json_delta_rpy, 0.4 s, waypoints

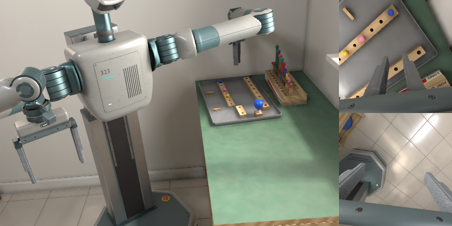R 412 -343 288, 0 0 -100, 0 -100 0, 128. L -90 771 156, 0 0 -100, -52 86 0, 29. Base. Camera 1252 -414 833, -78 42 -48, 52 84 -12

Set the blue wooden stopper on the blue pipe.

{"right": {"position": {"x": 0.1, "y": 0.3, "z": 0.0}}, "left": {"position": {"x": -85.5, "y": -50.8, "z": -66.7}, "rotation": {"roll": -0.1, "pitch": 0.2, "yaw": 27.8}}, "base": {"forward": -0.2, "left": 0.1, "turn_left": 0.0}}
